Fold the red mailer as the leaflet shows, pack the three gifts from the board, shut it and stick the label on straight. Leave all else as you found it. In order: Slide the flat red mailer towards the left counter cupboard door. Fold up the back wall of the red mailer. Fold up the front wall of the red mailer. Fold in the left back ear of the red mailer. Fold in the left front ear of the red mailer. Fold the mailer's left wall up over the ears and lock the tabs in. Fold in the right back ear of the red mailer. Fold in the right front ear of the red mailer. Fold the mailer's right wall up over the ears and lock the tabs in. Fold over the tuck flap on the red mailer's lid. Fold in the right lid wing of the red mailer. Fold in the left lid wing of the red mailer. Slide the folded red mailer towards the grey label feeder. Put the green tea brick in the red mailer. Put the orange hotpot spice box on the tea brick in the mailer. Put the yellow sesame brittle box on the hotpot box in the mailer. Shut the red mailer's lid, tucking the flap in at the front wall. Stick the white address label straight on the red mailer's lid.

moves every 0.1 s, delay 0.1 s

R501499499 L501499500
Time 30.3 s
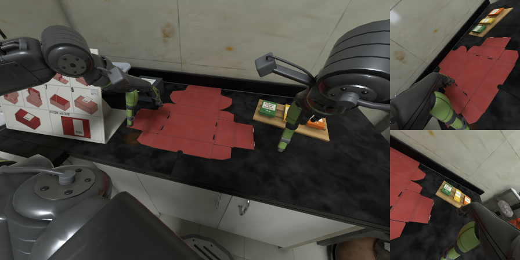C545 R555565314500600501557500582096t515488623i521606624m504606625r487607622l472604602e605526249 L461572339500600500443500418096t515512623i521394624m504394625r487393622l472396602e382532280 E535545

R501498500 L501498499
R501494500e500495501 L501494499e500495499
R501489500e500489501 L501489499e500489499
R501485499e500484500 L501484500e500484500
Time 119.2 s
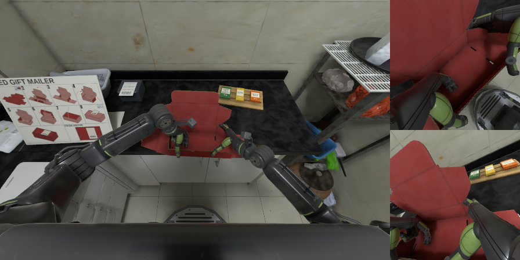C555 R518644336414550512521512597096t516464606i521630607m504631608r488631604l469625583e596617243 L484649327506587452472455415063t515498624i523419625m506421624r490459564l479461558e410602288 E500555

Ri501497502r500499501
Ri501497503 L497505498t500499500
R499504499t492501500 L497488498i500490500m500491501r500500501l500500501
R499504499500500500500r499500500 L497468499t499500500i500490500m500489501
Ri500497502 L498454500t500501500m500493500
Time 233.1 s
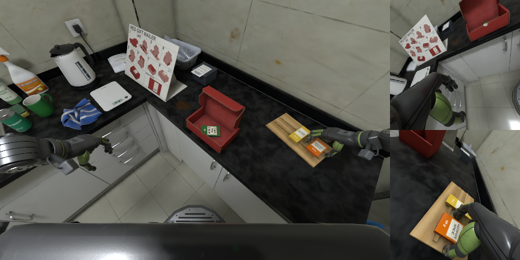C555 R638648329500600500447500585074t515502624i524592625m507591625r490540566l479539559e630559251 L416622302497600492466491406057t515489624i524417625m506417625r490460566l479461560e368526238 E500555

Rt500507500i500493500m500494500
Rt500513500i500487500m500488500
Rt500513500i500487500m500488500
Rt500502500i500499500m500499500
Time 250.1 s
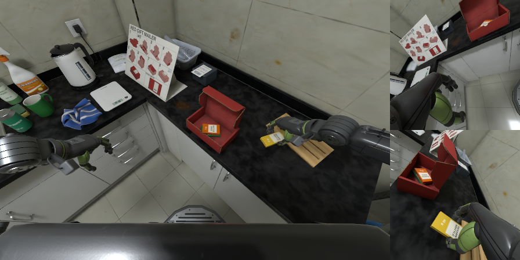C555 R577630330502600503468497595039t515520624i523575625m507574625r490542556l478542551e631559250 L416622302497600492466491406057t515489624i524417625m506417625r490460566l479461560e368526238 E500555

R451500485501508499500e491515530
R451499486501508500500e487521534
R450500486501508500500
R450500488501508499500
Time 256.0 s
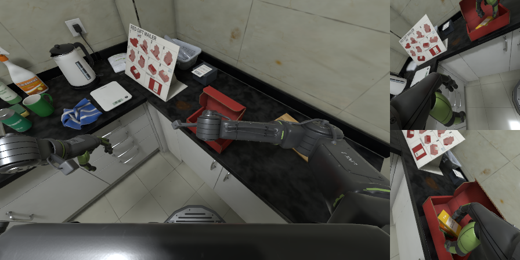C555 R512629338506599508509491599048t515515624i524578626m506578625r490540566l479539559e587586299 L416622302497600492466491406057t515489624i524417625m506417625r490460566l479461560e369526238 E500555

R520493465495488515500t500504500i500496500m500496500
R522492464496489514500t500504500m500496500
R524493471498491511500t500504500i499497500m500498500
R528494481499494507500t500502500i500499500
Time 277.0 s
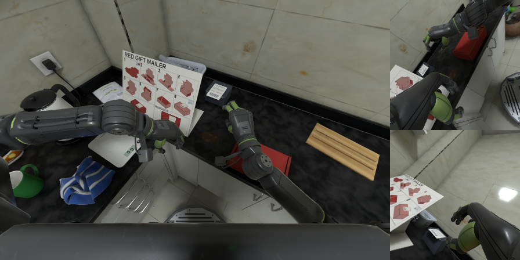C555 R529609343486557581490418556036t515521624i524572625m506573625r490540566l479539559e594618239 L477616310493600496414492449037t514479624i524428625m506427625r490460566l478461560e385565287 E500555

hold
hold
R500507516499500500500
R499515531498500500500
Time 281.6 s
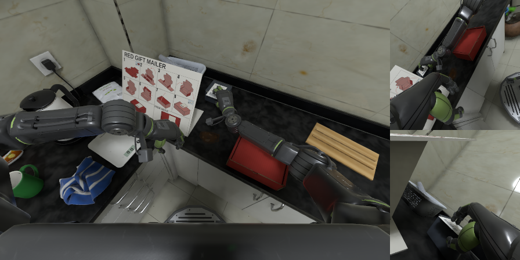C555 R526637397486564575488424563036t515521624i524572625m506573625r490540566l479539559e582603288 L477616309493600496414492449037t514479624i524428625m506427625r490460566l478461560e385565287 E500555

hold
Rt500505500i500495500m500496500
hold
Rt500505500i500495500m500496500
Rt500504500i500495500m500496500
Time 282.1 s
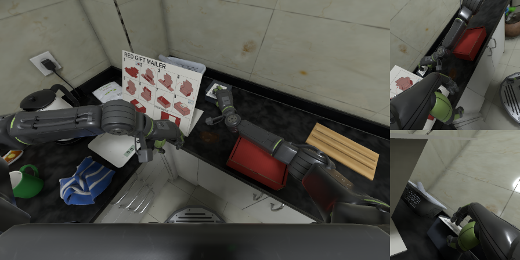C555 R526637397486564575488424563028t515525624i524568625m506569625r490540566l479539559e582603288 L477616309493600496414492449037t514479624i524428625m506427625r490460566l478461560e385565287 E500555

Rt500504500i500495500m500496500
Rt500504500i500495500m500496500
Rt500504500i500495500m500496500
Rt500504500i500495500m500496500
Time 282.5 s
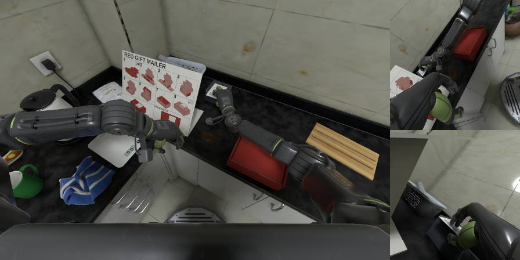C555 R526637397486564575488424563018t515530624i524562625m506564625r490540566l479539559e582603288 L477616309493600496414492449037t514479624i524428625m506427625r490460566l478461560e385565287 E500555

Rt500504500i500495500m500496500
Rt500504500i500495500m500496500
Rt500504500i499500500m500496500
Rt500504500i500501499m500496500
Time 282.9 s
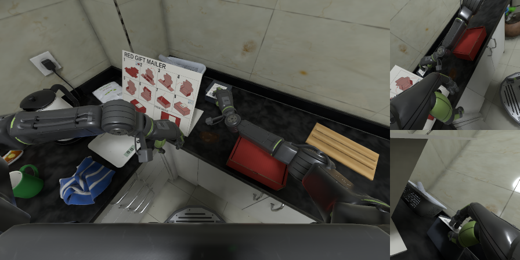C555 R526637397486564575488423563008t515535624i524557626m506559625r490540566l479539559e582603288 L477616309493600496414492449037t514479624i524428625m506427625r490460566l478461560e385565287 E500555

Rt500505500m500501500
Rt500505500
Rt500502499m500498499
Rt501506497i499497499m500494498r500500499
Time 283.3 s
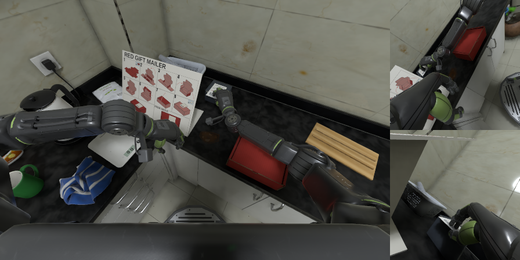C555 R526637397486564575488424563006t515538625i524559625m506560626r490540566l479539559e582603288 L477616310493600496414492449037t514479624i524428625m506427625r490460566l478461560e385565287 E500555

Rt501509497i499496499m500493498r500500497l501500497
Rt501509497i499496499
Rt501508497i499496499m499493497r500500497
Rt501508497i499495499m499492497r500500497l500500498
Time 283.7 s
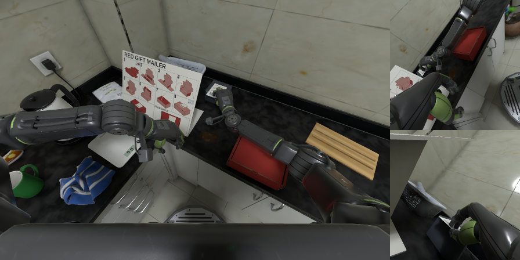C555 R526637398486564575488423563001t516542623i524557625m507559626r490540564l479539557e582603288 L477616310493600496414492449037t514479624i524428625m506427625r490460566l478461560e385565287 E500555

Rt501509496i499495498r500500497l500500498
R500499499500500500500t501511496i499495498m500492496r500500497l500501498
R501491495504500501500t502512496i499494498m500491496r500500497l501501498
R501482490508500502500l501501498
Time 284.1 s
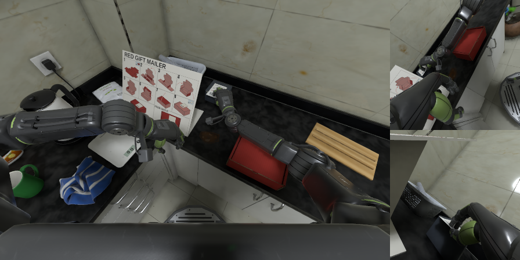C555 R526636398486563576488423562000t515542623i523557625m506557625r490540560l479540554e582603287 L477616310493600496414492449037t514479624i524428625m506427625r490460566l478461560e385565287 E500555

R500477486509500502500t502511496i499493498m499494498r500501498l500501498
R501475487510500502500t501508497m499496499e510499495
R501476487510500502500t501508496m499496498r500501498l500501499
R501477486510500502500t501509496i499495498r500501499l500501499
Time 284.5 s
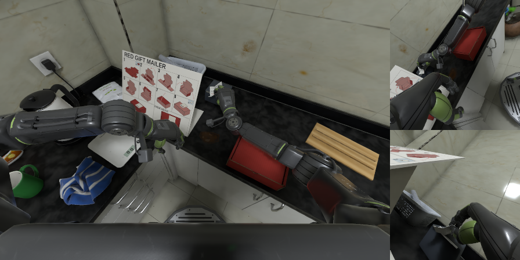C555 R526626393484552584490414551000t516545622i523554624m506554624r490541558l479541552e587604284 L477615309493600496414492449037t514479624i524428625m506427625r490460566l478461560e385565287 E500555

R501479484510500502500t501510496i499494498m500495498
R501481482510500502500r499501499
R502483479510500502500r499501499
R502485478510500502500r499501499
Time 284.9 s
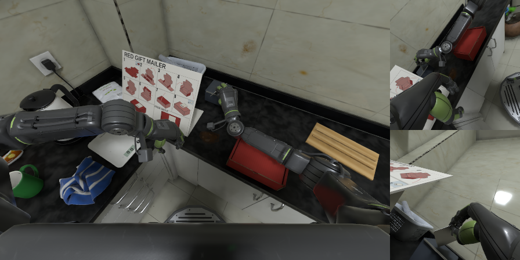C555 R527617386483539591493408538000t515545622i523554624m506554624r490542556l478542551e591605280 L477615310493600496414492449037t514479624i524428625m506427625r490460566l478461560e385565287 E500555

R501486477510500502500r500502499
R501487479510500502500
R500491487507500501500
R500496495
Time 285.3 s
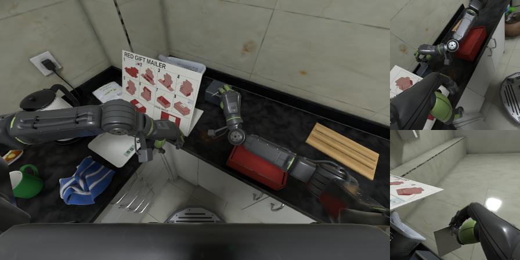C555 R527612378482525595496403525000t515545622i523554624m506554624r490543556l478542551e593606276 L477615310493600496414492449037t514479624i524428625m506427625r490460566l478461560e385565287 E500555

hold
hold
R502495483e510497493
R502489466
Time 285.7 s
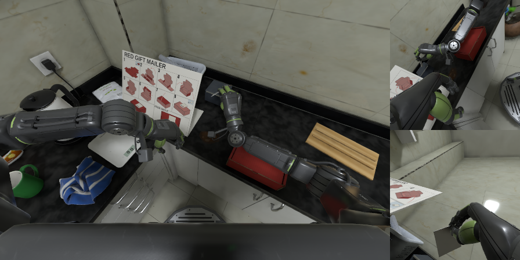C555 R527611376482524595495403524000t515545622i523554624m506554624r490543556l478542551e595606275 L477616310493600496414492449037t514479624i524428625m506427625r490460566l478461560e385565287 E500555

R502487459
R502488461
R501492476
hold
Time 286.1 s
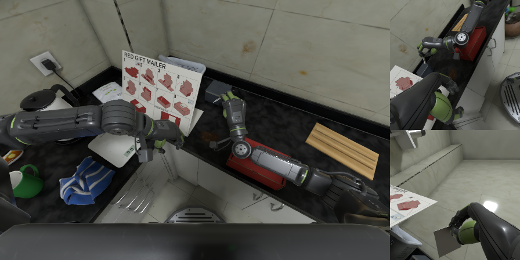C555 R528606361482524595495403524000t515545622i523554624m506554624r490543556l478542551e601606267 L477616310493600496414492449037t514479624i524428625m506427625r490460566l478461560e384565288 E500555

hold
hold
Rt501510496i499493497
hold
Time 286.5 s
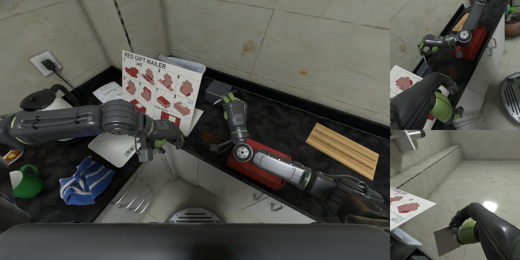C555 R528606360482524595495403524000t515545622i523554624m506554624r490543556l478542551e601606267 L477616310493600496414492449037t514479624i524428625m506427625r490460566l478461560e385565287 E500555

R500499498
R500499498
hold
hold
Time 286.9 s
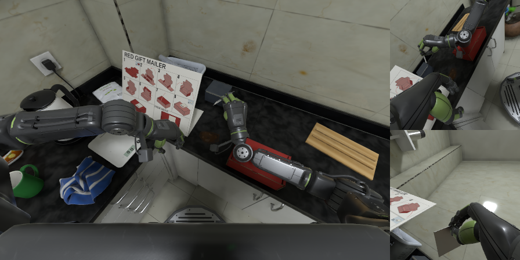C555 R528606360482524596495403523000t515545622i524553624m506554624r490543556l478542551e601606267 L477616310493600496414492449037t514479624i524428625m506427625r490460566l478461560e385565287 E500555

B500500499
B499500492
B497500480
B494501465
B492501451
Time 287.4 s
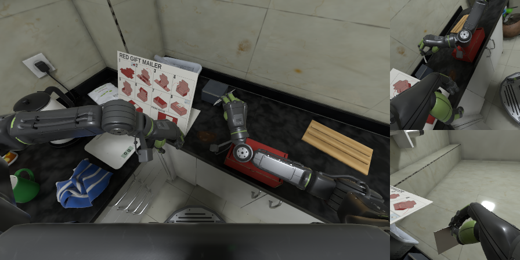C555 R528606360482524595495403524000t515545622i524553624m506554624r490543556l478542551e601606266 L477616309493600496414492449037t514479624i524428625m506427625r490460566l478461560e385565287 E500555

B491501440
B490501433
B489502429
B489502427
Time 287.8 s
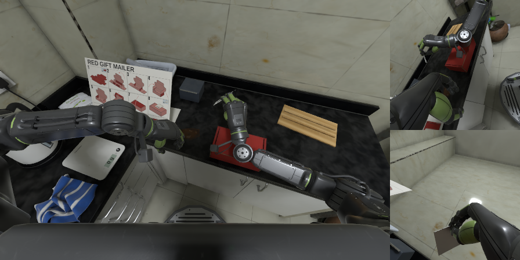C555 R528606360482524595496403523000t515545622i524553624m506554624r490543556l478542551e601606267 L477616310493600496414492449037t514479624i524428625m506427625r490460566l478461560e384565287 E500555

B490502430
B491502435
B491501443
B493501455
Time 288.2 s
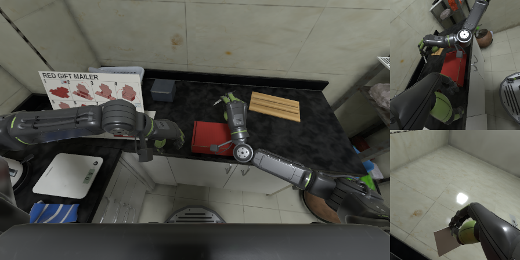C555 R528606360482524595495403523000t515545622i524553624m506554624r490543556l478542551e601606267 L477616310493600496414492449037t514479624i524428625m506427625r490460566l478461560e385565287 E500555

B495500467
B497500481
hold
hold
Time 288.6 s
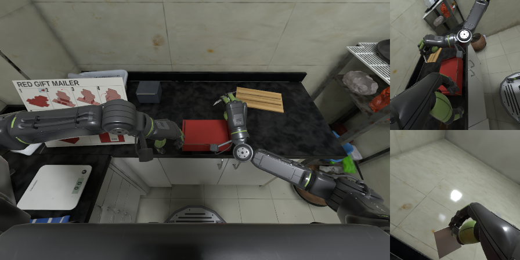C555 R528606360482524595496403523000t515545622i524553624m506554624r490543556l478542551e601606267 L477616310492600496414491449037t514479624i524428625m506427625r490460566l478461560e384565288 E500555

hold
hold
R500499498
hold
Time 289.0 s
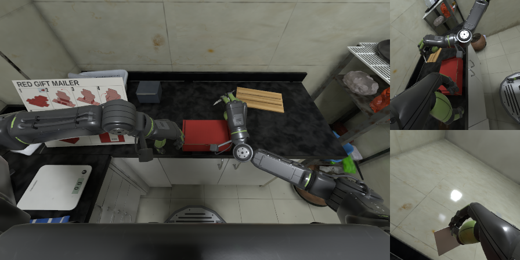C555 R528606360482524596496403523000t515545622i524553624m506554624r490543556l478542551e601606267 L477616310493600496414492449037t514479624i524428625m506427625r490460566l478461560e385565287 E500555

hold
hold
R498502486502498507500 L506499515500503499500
R495505473504496514500 L513498530501506498500
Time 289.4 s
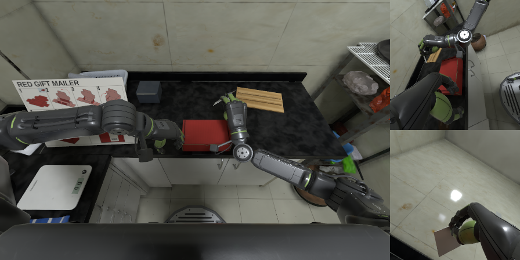C555 R527607358481522596499403522000t515545622i524553624m506554624r490543556l478542551e601607266 L478616312493600496413492451037t514479624i524428625m506427625r490460566l478461560e386565289 E500555

R494507467505495517500 L516498536501507498500
R494506468505494517500 L516498537501507498500
R494507468505494517500t501509497i498493497 L516498536501507497500
R494507468505495517500e493509491 L516498536501507497500
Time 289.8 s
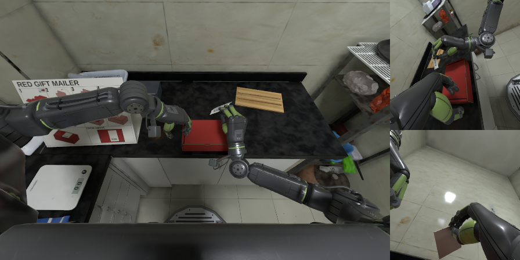C555 R524609344469509594522404516000t515545622i524553624m506554624r490543556l478542551e599611259 L485616329496600498408495460037t514479624i524428625m506427625r490460566l478461560e393566296 E500555

R493507468505495516500 L515498536501507498500
R493507470505495516500 L515498536501508498500
R494509478505495516500 L515498536501508497500e525500516
R496512488505495515500 L514498533501507497500
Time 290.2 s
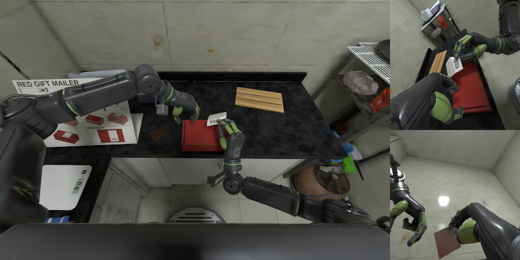C555 R521613332461494592544411512000t515545623i524553624m506554624r490543556l478542551e594616255 L491616345499600499404499471037t514479624i524428625m506427625r490460566l478461560e404567303 E500555

R498518502505495515500 L509499520
R499521512504495515500
R499512510503497509500 L499499499501500500500
R499503503
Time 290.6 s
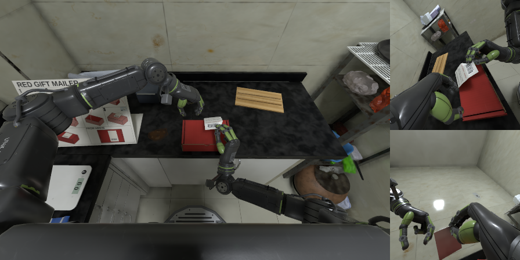C555 R520620334457480588559420511000t515545623i524553624m506554624r490543556l478542551e586619258 L494616350500600499403500474037t514479624i524428625m506427625r490460566l478461560e408567305 E500555

hold
hold
hold
hold
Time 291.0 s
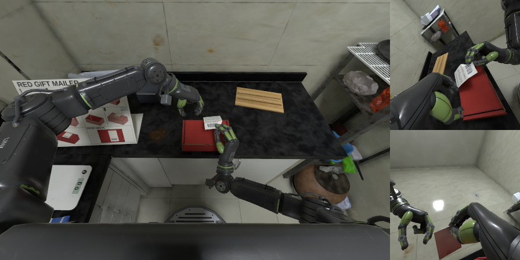C555 R520620334458480588559420511000t515545623i524553624m506554624r490543556l478542551e586620258 L494616350500600500403500474037t514479624i524428625m506427625r490460566l478461560e407567305 E500555

R500500500
R500500501
hold
hold
hold
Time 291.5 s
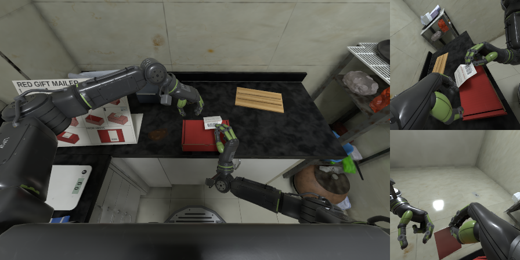C555 R520620335458480588559420511000t515545623i524553624m506554624r490543556l478542551e586620258 L494616350500600500403500474037t514479624i524428625m506427625r490460566l478461560e408567305 E500555

R500497503493501501500 L515503501500503500500t501496500i500502500m500502500
R499495506486502502500e507498497 L530508503500507499500t502483497i499508499m500508498r500499498l501500498
R499495507484502503500i498492496m500496498 L537510503500508499500t501494499i500503499m500503499r500499500l501500499
R499495508484502503500 L536509503501508499500t501481495i499510498m500510497r500500498l501500498
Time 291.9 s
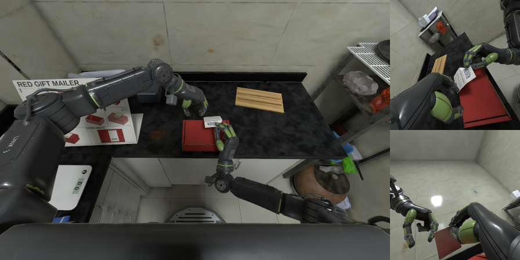C555 R520619337460491591561423520000t515545623i524553624m506554624r490543556l478542551e588619257 L502618351501600499402501480022t516470623i523433625m506432624r490459565l479461559e417569309 E500555

R499494508483502502500 L535509503501508499500t499507502i501498501m500499502r500500501l500500501
R499493508483502502500 L532508503501507499500m500497502
R499494508484502502500 L520505501500505499500
R498495507485502502500
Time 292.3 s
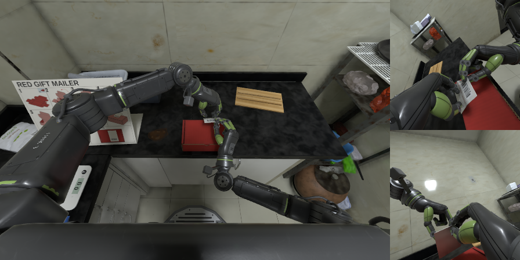C555 R520618341463513592565433536000t515545623i523553624m506554624r490543556l478542551e588619255 L516622353501600500400501491026t515473624i524432625m506432625r490459566l479461560e430572311 E500555

R498501503491501501500 L499499499501500500500t500501500
R498507498
R499509495
R500509494
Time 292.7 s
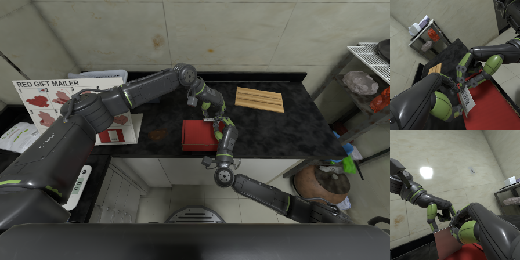C555 R519620342464522590566438542000t515545623i523553624m506554624r490543556l478542551e588620254 L517623353501600500400501492029t515475624i524431625m506431625r490459566l479461560e430572311 E500555

R500509493
R499509492
R499509492
R500509493e500500499
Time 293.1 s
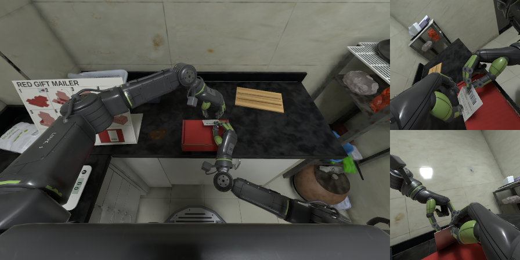C555 R519624339464522590566438542000t515545623i523553624m506554624r490543556l478542551e587620252 L517623353501600500400502492029t515475624i524431625m506431625r490459566l479461560e430572311 E500555

R500509493
R500508493
R499509493
R499509493
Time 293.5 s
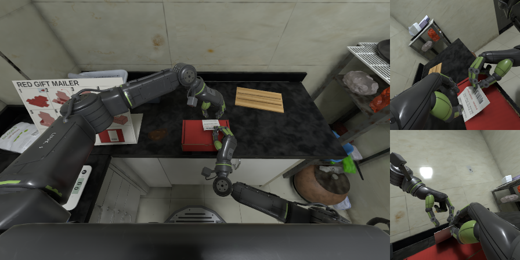C555 R519628337464522590566438542000t515545623i523553624m506554624r490543556l478542551e587621250 L517623353502600500400502492029t515475624i524431625m506431625r490459566l479461560e430572311 E500555

R499509492
R500508493
R500504495
hold
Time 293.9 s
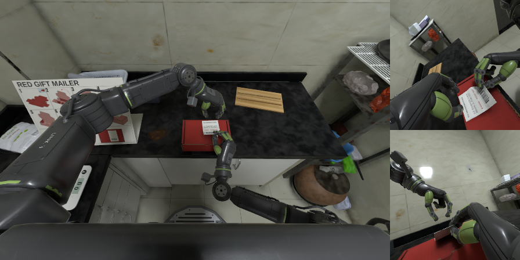C555 R519632334463522590566438542000t515545623i523553624m506554624r490543556l478542551e587621249 L517623353502600500400502492029t515475624i524431625m506431625r490459566l479461560e430572311 E500555

hold
hold
R498500499500503500500 L500510500e502502500
R497500498499505500500 L500521500
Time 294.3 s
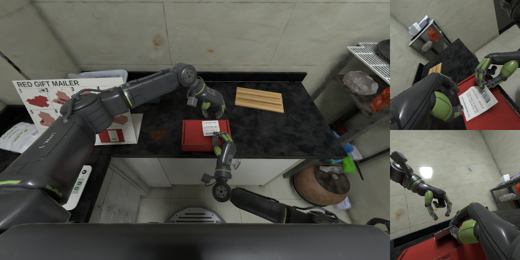C555 R519632334464522591566438542000t515545623i523553624m506555624r490543556l478542551e586622249 L517623353502600500400502492029t515475624i524431625m506431625r490459566l479461560e431572312 E500555

R497500498 L499525500
R499499499500501500500 L500523500
Rt502507497i499495498m500496498 L500514500
Rt502505498i499496499m500497499
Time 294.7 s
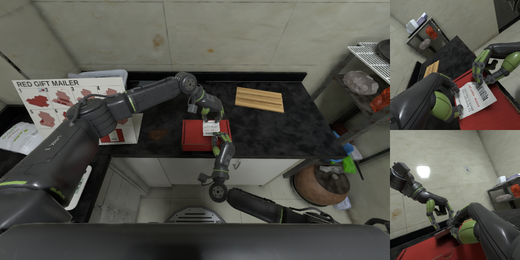C555 R519632333468523592568438539000t515545623i523553623m506555625r490543556l478542551e584623248 L517633353501600500400501492029t515475624i524431625m506431625r490459566l479461560e432577310 E500555

R499499499 L499499499
hold
hold
hold
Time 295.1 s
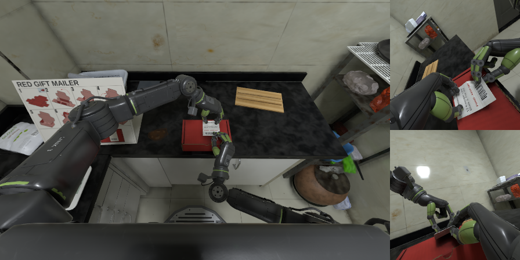C555 R519632333468523592568438539000t515544623i523553624m507555625r490543556l478542551e584623248 L517634353501600500400501492029t515475624i524431625m506431625r490459566l479461560e432577310 E500555

hold
R499498499 L499498500
hold
hold
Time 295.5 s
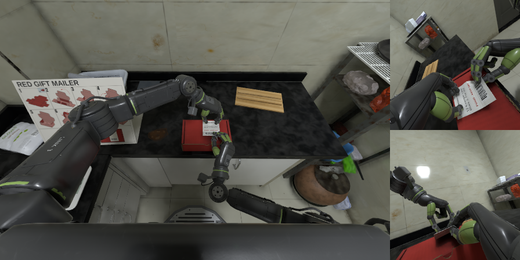C555 R518632333468523592568438539000t515544623i523553624m507555625r490543556l478542551e584623248 L516634354501600500400501492029t515475624i524431625m506431625r490459566l479461560e432577310 E500555

hold
Rt503513495i498492497m499493497r500499501 L499504499
Rt504523489i497487494m499488494 L499510498
L500513498
